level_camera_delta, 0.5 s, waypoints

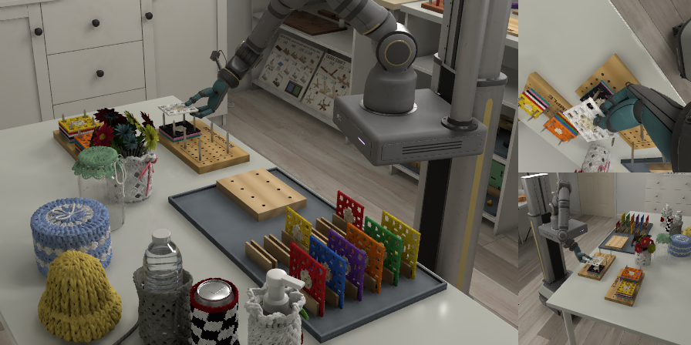R -176 735 1838, -84 7 -54, 6 100 4, 2, tips 13 32 105, 18 47 105, 3 46 106. Base. Camera 828, 1 45 89, 100 -1 0

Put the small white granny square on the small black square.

R500514500517488493498t499508497i500495498m501497498 B500500500
